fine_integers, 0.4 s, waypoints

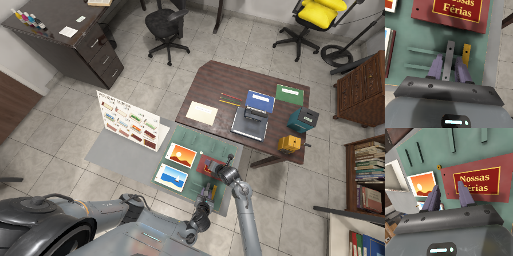R 358 -39 101, 25 42 -87, -2 -90 -43, 44. L 202 -74 36, 57 -1 -82, -1 -100 0, 32. Base. Camera 212 20 979, 34 13 -93, 35 -94 0
35762,-3909,10054,-26750,1053,-3347,4377,20154,-7364,3590,29919,-200,9412,3237,0,0,0

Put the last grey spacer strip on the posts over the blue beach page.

35768,-3888,10058,-26747,1054,-3348,4377,20156,-7368,3594,29920,-204,9411,37,-4,11,0
